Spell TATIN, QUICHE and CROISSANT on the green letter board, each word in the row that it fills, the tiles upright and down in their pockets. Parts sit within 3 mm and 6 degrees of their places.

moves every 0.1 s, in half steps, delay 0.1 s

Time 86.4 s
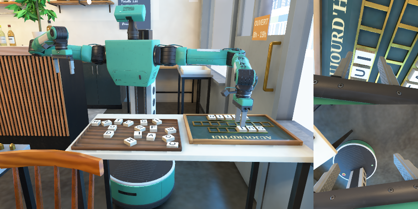C517 R365548559500600500409500542110e299514620 L593597485500600500496500600051e615528575

L399488518500444500500
L387492519500438500500
L385496520501438502500
L387498519501438502500
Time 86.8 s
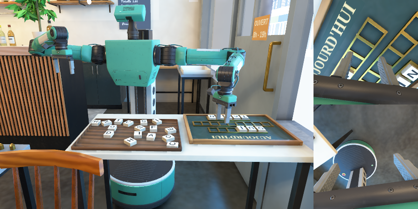C517 R365548559500600500409500542110e299514620 L572594489501600500457501590051e614528571

L387498519501438502500
L385498520501436502500e477488440
Re500498500 L385498520501436502500e471484434
L385498520501436502500e464484427
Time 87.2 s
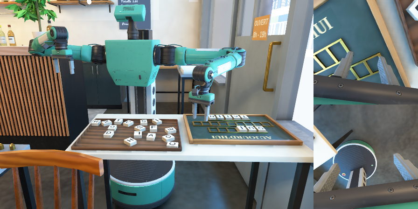C517 R365548559500600500409500542110e299513620 L544594494501600500416500555051e608525557

L387498521501436502500
L387498521501438502500
L388498519499438503500
L387498519499436503500e433488416
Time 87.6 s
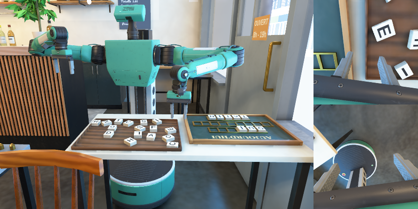C517 R365548559500600500409500542110e299514620 L522594498500600501401500515051e601523544

L387498521501436502500e423486415
L385498522501436502500
L387498519501438502500
L388500519501438502500
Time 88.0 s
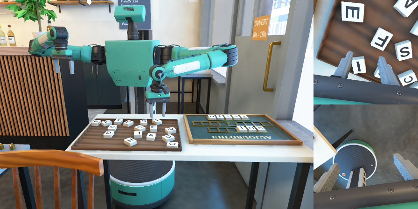C517 R365548559500600500409500542110e299514620 L496594502500600500406500467051e584521526

L389506521501436502500
L397508518499442503500e402500443
L417512516498454501500
L440514511498466501500
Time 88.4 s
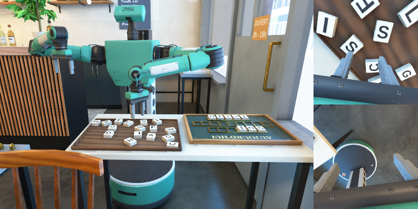C517 R365548559500600500409500542110e299514620 L469596507500600500434500425051e558521509

L464514507501478502500
L482508504501488502500
L495502504
hold
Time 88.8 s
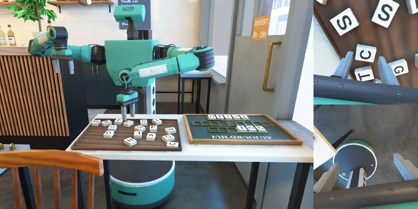C517 R365548559500600500409500542110e299514620 L462598508500600500446501416051e553523507

hold
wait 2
L503500501
L504500501
L504500501
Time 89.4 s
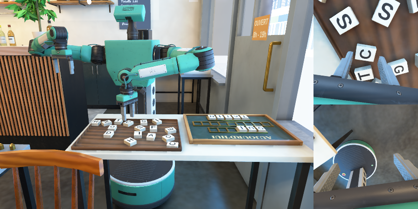C517 R365548559500600500409500542110e299514620 L462599508500600500446500416051e553523507

hold
hold
L501510502
L501522504
L501526502
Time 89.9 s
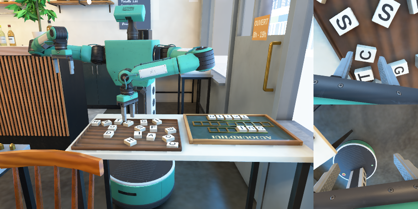C517 R365548559500600500409500542110e299514620 L462601508500600500446500416051e553525507

L501522502
L501514502
L502506499498500501484
hold
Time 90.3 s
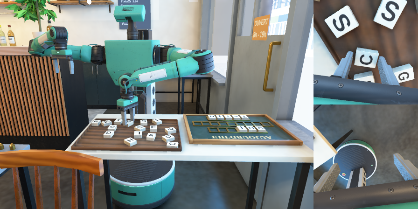C517 R365548559500600500409500542110e299514620 L462605508500600500446500416051e552527506

hold
L501498502
L501494502
L501480502500500500491
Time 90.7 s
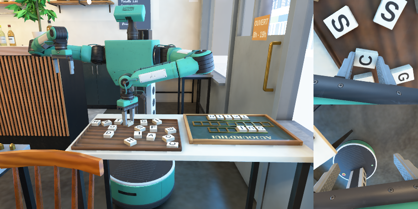C517 R365548559500600500409500542110e299514620 L462605508500600500446500416043e552527507

L504464501e507478502
L513460500500506500500e510476505
L523466499500514500500e522482510
L544472494500526500500e544486520
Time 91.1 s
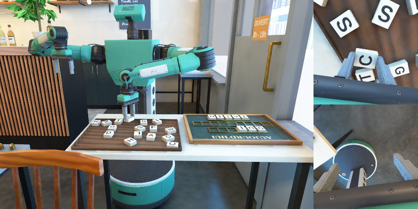C517 R365548559500600500409500542110e299514620 L463598508500600500443500418043e554523507

L568476489502538499500e567488531
L588484487500550500500e581490543
L600490485499558498500
L606494483499562498500
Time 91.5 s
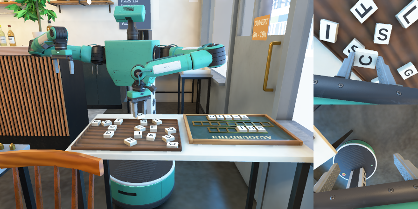C517 R365548559500600500409500542110e299514620 L482593504500600500416499446043e573520517

L606498483499562498500
L604498484499562498500
L604498484499564498500e571506570
L606500483499562498500e565502572
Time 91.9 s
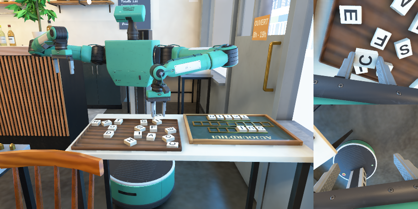C517 R365548559500600500409500542110e299514620 L505593500499600500400499491043e592522533

L606498483501562497500e555506568
L606498483501564497500e548510566
L604500484499564498500e545512568
L604498484498564501500e536508566
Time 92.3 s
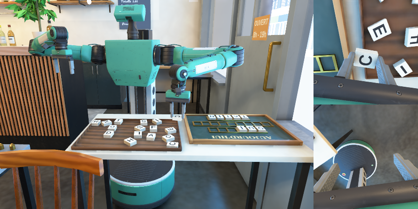C517 R365548559500600500409500542110e299514620 L529593496500600500408500539043e604524549

L604498484499562498500
L605498481499562498500
L604498484499564498500
L602498484499564498500
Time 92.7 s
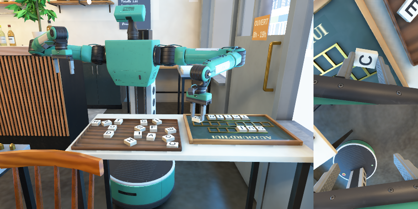C517 R365548559500600500409500542110e299514620 L549593492499600501432499573043e610526560

L604498484499564498500
L604502484499564498500
L600508485499560498500
L586512485499552498500
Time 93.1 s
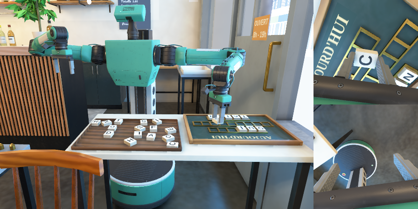C517 R365548559500600500409500542110e299514620 L575595487500600501479499598043e614528571

L568514489499542498500
L544514494499528498500
L524512497498516501500
L510506499500508500500
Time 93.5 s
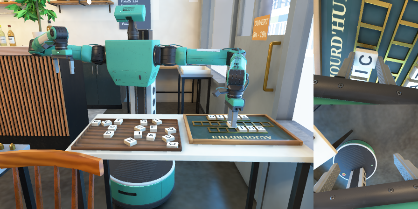C517 R365548559500600500409500542110e299514620 L586598485500600501501499600043e614528572

L503500501
hold
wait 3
L497496503
hold
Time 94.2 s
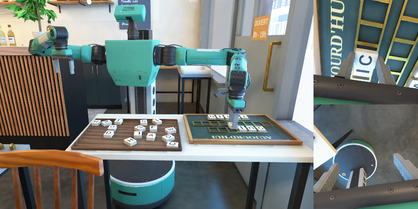C517 R365548559500600500409500542110e299514620 L587598485500600501504499600043e614528572

hold
hold
L499504503
L499510503
L500514500
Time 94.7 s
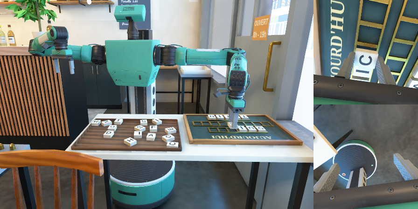C517 R365548559500600500409500542110e299514620 L586599485500600501504499600043e614528572

L500516500
L499514503
L499510503
L499504503
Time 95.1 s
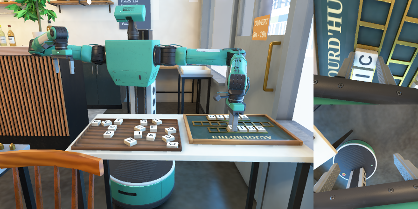C517 R365548559500600500409500542110e299514620 L587603485500600501503499600043e614528572

L499500503
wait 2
L499500503498500501510
L499500503498500501508
hold
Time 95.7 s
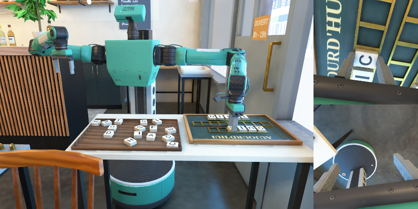C517 R365548559500600500409500542110e299514620 L586603485500600500503500600043e614528572

hold
L501488502
L501474502
L494466500
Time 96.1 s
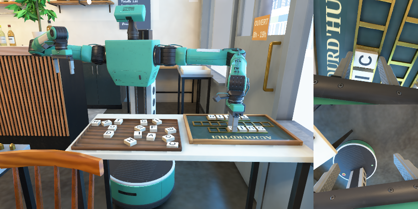C517 R365548559500600500409500542110e299514620 L586603485500600500504500600051e614528572

L483468499500498500500
L465476494500492500500
L443480487500488500500
L422484481500484500500
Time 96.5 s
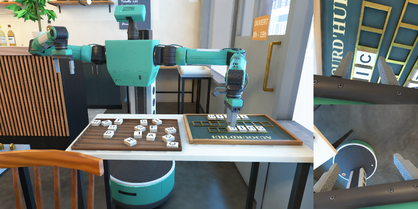C517 R365548559500600500409500542110e299514620 L583597484500600500501500600051e614528571

Re500500500 L403488478500480500500e478486438
L393490475500480500500
L391492474500478500500
L392500478500478500500
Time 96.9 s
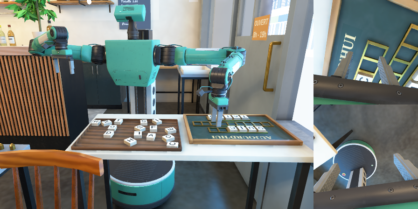C517 R365548559500600500409500542110e299514620 L559594478500600500485500599051e607525555

L393498475500478500500
L393496475501478502500e447486420
L392498476501478502500e444482423
L392496476498478501500
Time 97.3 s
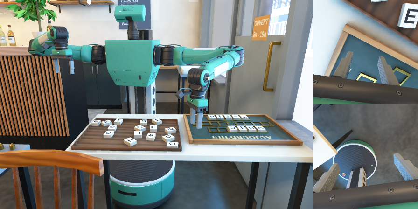C517 R365548559500600500409500542110e299514620 L538594473500600501470499595051e599523542

L392498476498480501500
L393498475500480500500
L395498475500478500500
L393496475499478503500e421496437
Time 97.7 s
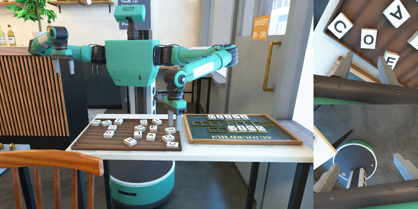C517 R365548559500600500409500542110e299514620 L511594467501600501452500588051e580521522

L394498477499478503500e416494441
L393500475498478501500e411496444
L393504475500478500500
L403508478500482500500
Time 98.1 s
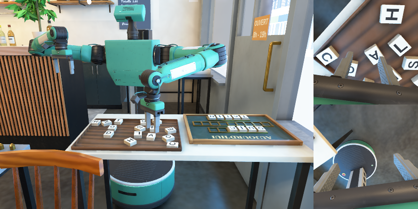C517 R365548559500600500409500542110e299514620 L487595461500600500438500578051e561520510

L421514483498484501500
L443514487498488501500
L466512492498492501500
L484510497
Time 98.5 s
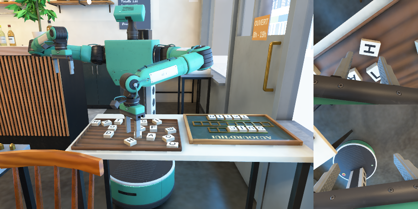C517 R365548559500600500409500542110e299514620 L471598457501600500429500571051e548523505

L496504499
hold
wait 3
L503498501
L504498501
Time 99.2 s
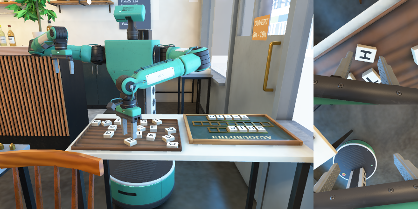C517 R365548559500600500409500542110e299514620 L470599457501600500429501570051e547523505

hold
hold
hold
L501512504e493500498
L501524504500502500500
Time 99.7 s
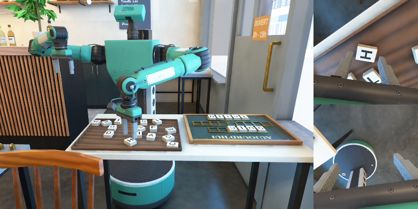C517 R365548559500600500409500542110e299514620 L470599457501600500429501570051e547523505

L501524502
L501522502
L501514502
L501506502500500500484
